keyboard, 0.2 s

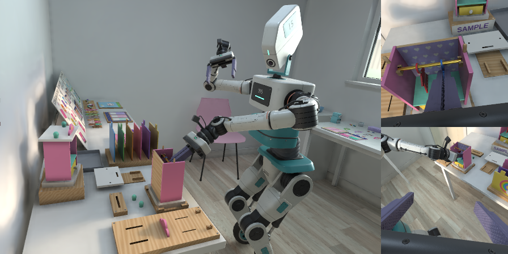R 169 127 1356, -7 64 -76, -86 35 38, 128. L -49 427 873, -73 60 -32, -40 0 92, 2. Base. Camera 1305, 3 29 96, 100 -9 0

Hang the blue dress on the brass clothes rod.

L> z14
